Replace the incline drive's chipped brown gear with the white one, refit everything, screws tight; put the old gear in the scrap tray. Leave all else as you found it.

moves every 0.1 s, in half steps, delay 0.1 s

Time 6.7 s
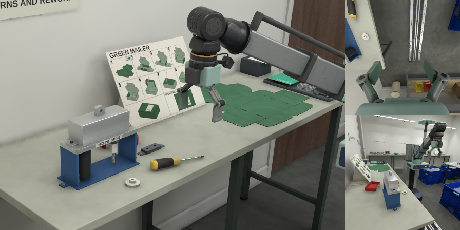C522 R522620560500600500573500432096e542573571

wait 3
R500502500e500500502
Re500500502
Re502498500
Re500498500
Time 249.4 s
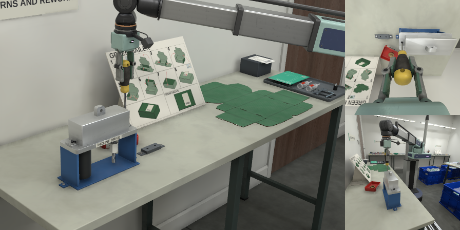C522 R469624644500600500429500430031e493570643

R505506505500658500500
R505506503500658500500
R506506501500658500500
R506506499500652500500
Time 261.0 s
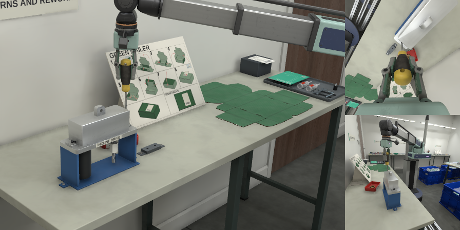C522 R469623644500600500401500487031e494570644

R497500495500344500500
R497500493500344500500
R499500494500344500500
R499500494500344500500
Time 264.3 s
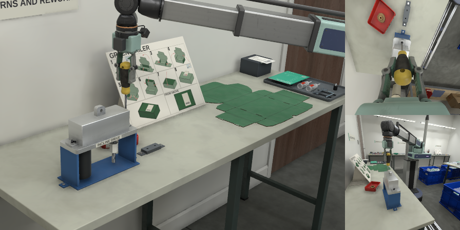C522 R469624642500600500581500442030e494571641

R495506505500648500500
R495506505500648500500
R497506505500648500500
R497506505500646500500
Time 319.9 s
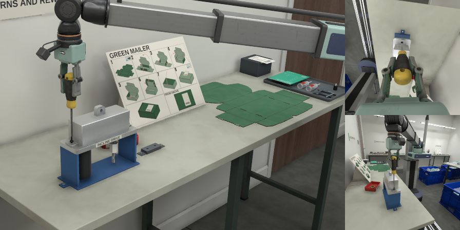C522 R434623606500600500419500558031e458569609

hold
hold
R500498502
R498492502500494502500
R498490502500452502500
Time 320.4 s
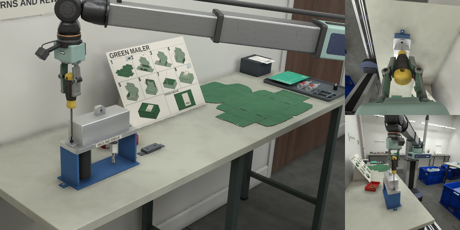C522 R434623606500600500420500560031e458569609

R496490501500406502500
R496494499500368500500
R495498497500352500500
R495500497500346500500
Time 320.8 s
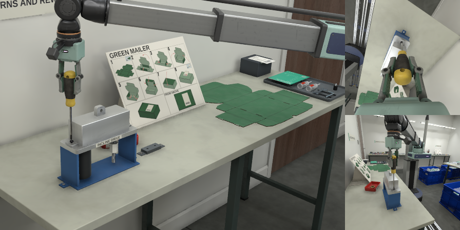C522 R433622606500600500401500514031e458568609

R497500495500344500500
R497500495500344500500
R497500493500344500500
R499500496500344500500
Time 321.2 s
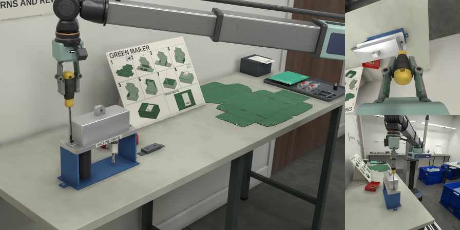C522 R433622605500600500425500434031e458568609

R499500494500342500500
R501500496500342500500
R503498495500344500500
R505498497500344500500
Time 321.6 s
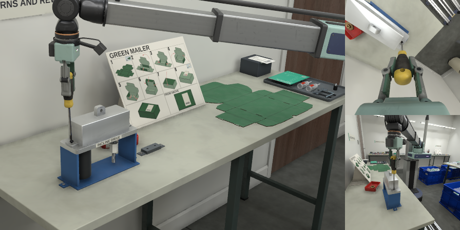C522 R433622604500600500502500400031e457568608

R505498497500344500500
R505500497500342500500
R504500499500342500500
R506500499500344500500
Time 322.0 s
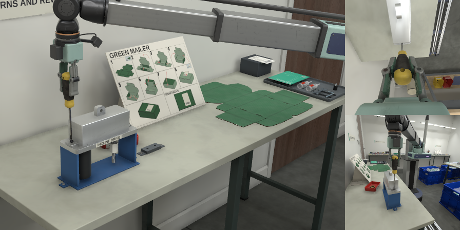C522 R433622604500600500578500437031e458568608

R506500501500344500500
R506500501500344500500
R505500503500344500500
R503500505500344500500
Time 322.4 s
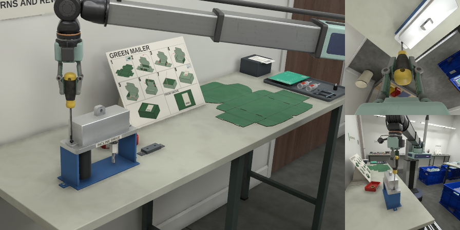C522 R434622604501600500598499518031e458568607

R503500505500352500500
R501506504500390500500
R502512502500446500500
R500514500500524502500
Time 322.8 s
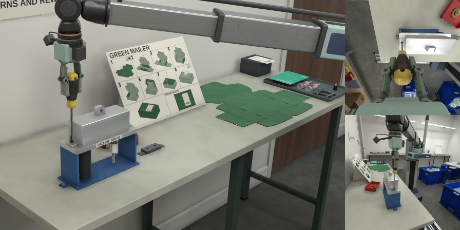C522 R435623604501600500560499580031e459569608

R498508498500588502500
R497506495500630500500
R495506495500650500500
R493506496500656500500
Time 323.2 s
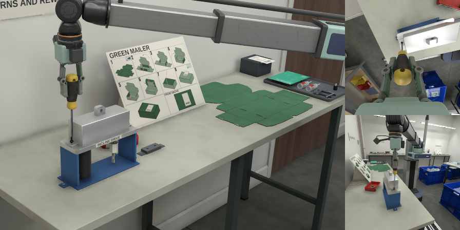C522 R435623604500600500588500548031e459569608

R493506496500658500500
R492506498500658500500
R492506498500658502500
R494506501500658502500
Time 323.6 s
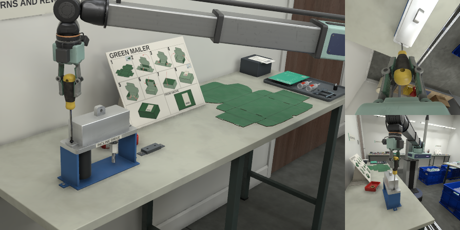C522 R434623604501600500593499465031e458569607

R493506503500660502500
R493506503500660500500
R495506505500660500500
R495506505502658500500
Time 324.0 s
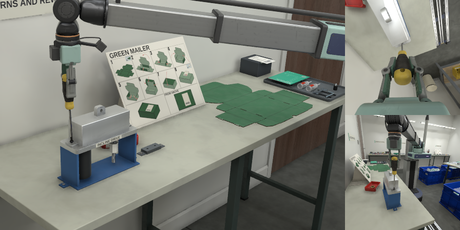C522 R433624604500600499533499406031e458570608

R497506505502658500500
R499506506500658500500
R499506506500660500500
R501506506500660500500
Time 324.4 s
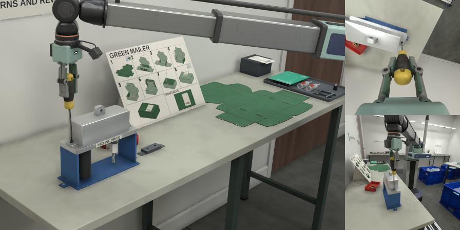C522 R433624605500600500450500414031e457570608

R501506504502660500500
R504506503502658500500
R504506503502658500500
R504506501500658500500
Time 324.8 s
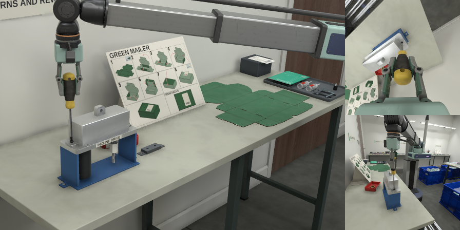C522 R433624606500600500401500483031e457570609

R504504501500652500500
R504498501500612500500
R502492498500556502500
R498490500500478502500
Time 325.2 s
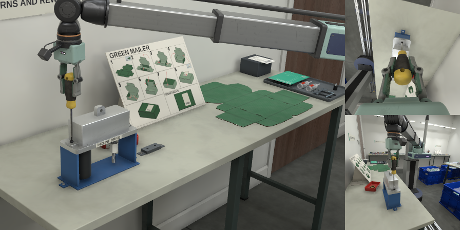C522 R434624606501600500416500555031e458570609

R496490499500414502500
R494494499500370500500
R494498499500352500500
R495500497500346500500
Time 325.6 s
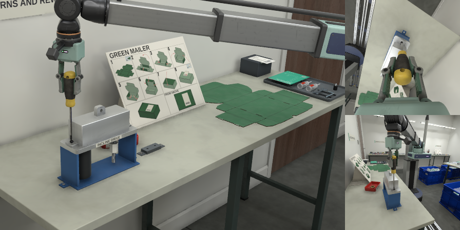C522 R433622606500600500401500514031e458568609

R496500497500344500500
R497500495500344500500
R497500495500344500500
R499500494500344500500
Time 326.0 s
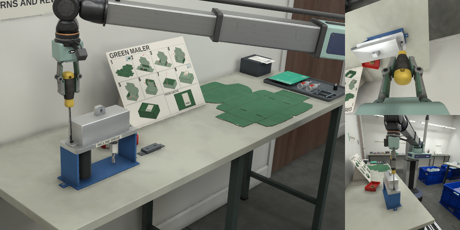C522 R433622605500600500425500434031e457568609

R501500494500344500500
R501500494500344500500
R503498495500344500500
R503498496500342500500
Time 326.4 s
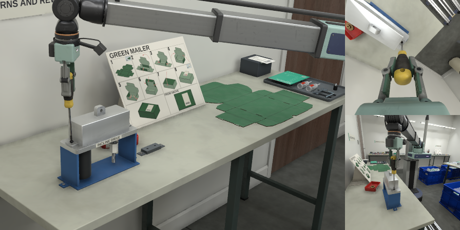C522 R433623604500600500502500400031e457568608

R505498497500342500500
R504500499500342500500
R506500499500344500500
R506500499500344500500
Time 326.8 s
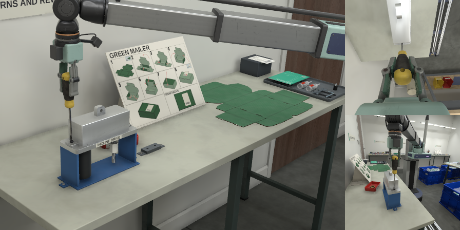C522 R433622604500600500578500437031e458568607

R506500501500344500500
R506500501500344500500
R505500503500344500500
R503498505500344500500
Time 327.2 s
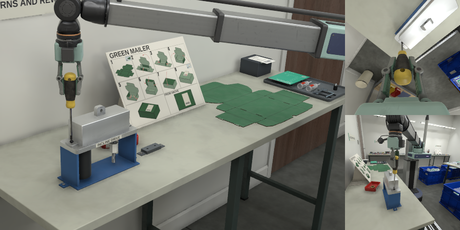C522 R434623604500600500598500518031e459568607

R503500505500350500500
R501506504500392500500
R502514502500438500500
hold
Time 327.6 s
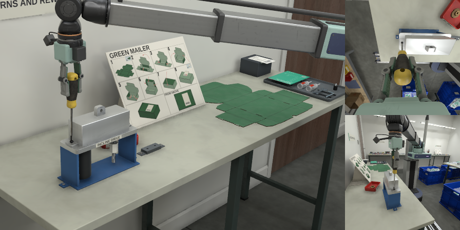C522 R435623604500600500560500580031e459569608

R500508500
hold
R498506500500500500500
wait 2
R498506498500548500500
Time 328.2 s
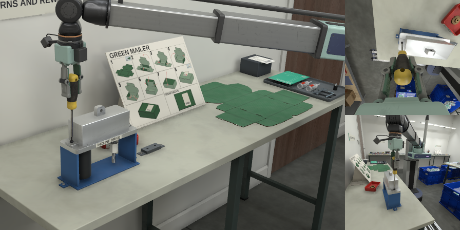C522 R435624604500600500554500584031e459570608

R498506498500598500500
R497506495500638500500
R495506495500652500500
R495506497500656500500
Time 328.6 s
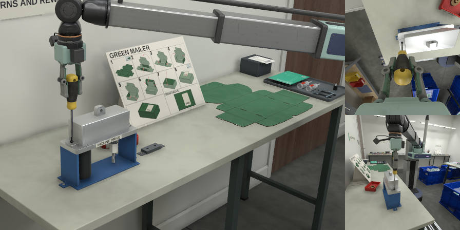C522 R435624604500600500582500557031e459570608

R495506497500658500500
R494506499500660502500
R492506498500660500500
R492506500500660500500
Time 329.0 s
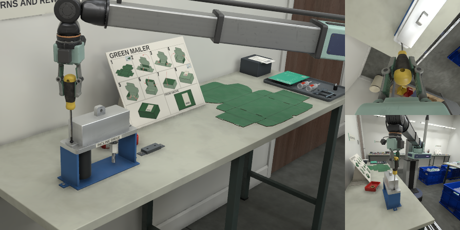C522 R434624604500600500597500475031e458570607

R492506500500658500500
R493506503500658502500
R495506503502658502500
R497506505500660500500
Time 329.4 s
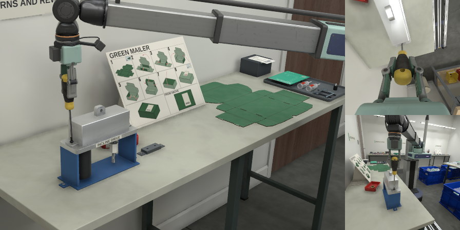C522 R433624604500600500543500410031e457570608

R497506505500660500500
R499506506500660500500
R501506506500660500500
R501506504500660500500
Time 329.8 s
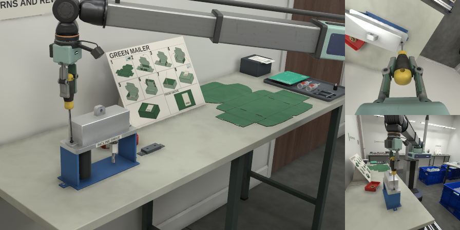C522 R433624605500600500459500409031e457570608

R501506504500658500500
R504506503500658500500
R504506503500658500500
R504506501500660500500
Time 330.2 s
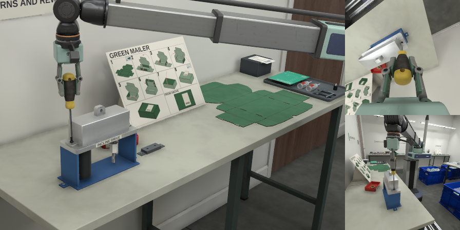C522 R433624606500600500404500472031e458570609

R504506501500652500500
R502500498500612500500
R500492498500556500500
R498490500500478502500
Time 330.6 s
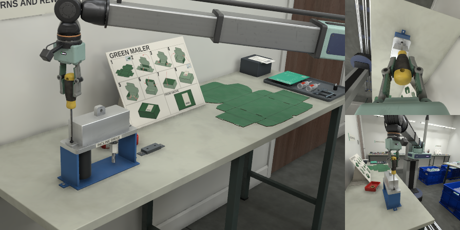C522 R434624606500600500414500551031e458570609

R496490499500414502500
R496494499500370502500
R494498499500352500500
R495500497500346500500
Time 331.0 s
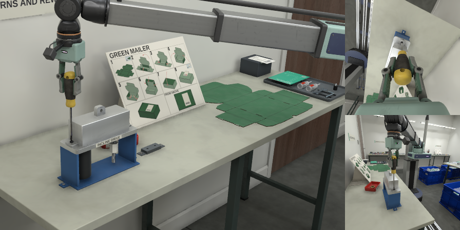C522 R434623606500600500403500524031e458569609

R496500497500344500500
R497500495500344500500
R497500495500344500500
R499500494500344500500
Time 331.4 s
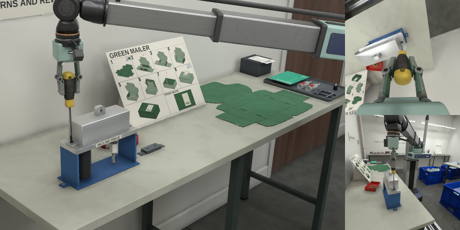C522 R433623605500600500418500442031e458569609

R501500494500344500500
R501500494500344500500
R503500495500344500500
R503500496500344500500
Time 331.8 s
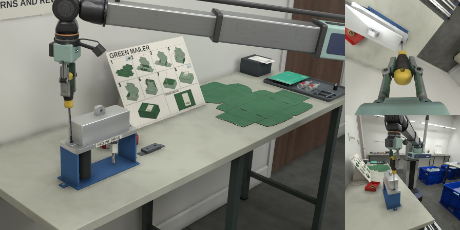C522 R433623604500600500491500400031e457569608

R505498497500342500500
R504498499500342500500
R506498499500342500500
R506500499500344500500
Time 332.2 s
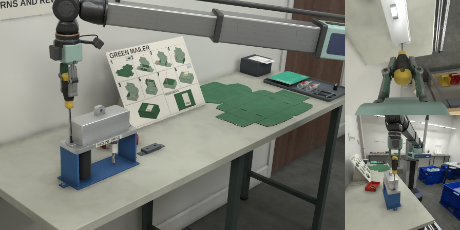C522 R433623604500600500570500429031e458569607

R506500501500344500500
R506500501500344500500
R505500503500344500500
R503500505500344500500
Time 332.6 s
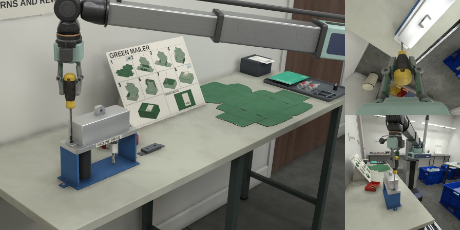C522 R434623604500600500600500508031e459569607

R503500505500352500500
R501506504500392500500
R502512502500446500500
R500514500500522500500
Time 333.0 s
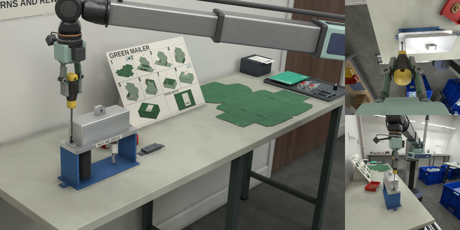C522 R435623604500600500564499577031e459569608

R498510498500586500500
R497506495500630500500
R495506495500650500500
R495506497500656500500
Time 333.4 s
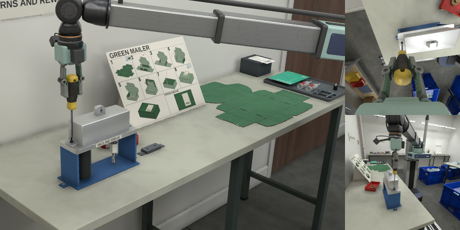C522 R435624604500600500582500557031e459570608

R493506496500658500500
R492506498500660500500
R492506498500660500500
R494506501500660502500
